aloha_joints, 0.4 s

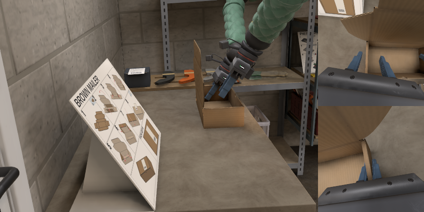R joints 83 48 -117 124 -153 67 -81, 674 -181 25, 58 -1 -82, -2 -100 0, 9. L joints 100 37 -124 129 41 -67 98, 656 89 125, 54 -5 -84, -17 -98 -5, 50. Torso joints 750. Base. Camera 836 1195 463, 3 -95 -32, -100 -1 -6
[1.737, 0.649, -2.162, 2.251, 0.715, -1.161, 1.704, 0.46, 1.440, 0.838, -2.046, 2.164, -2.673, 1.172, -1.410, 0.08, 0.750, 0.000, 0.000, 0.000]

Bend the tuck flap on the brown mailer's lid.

[1.967, 0.611, -2.192, 2.242, 1.132, -0.967, 1.097, 0.46, 1.435, 0.836, -2.047, 2.162, -2.686, 1.176, -1.403, 0.00, 0.751, 0.000, 0.000, 0.000]
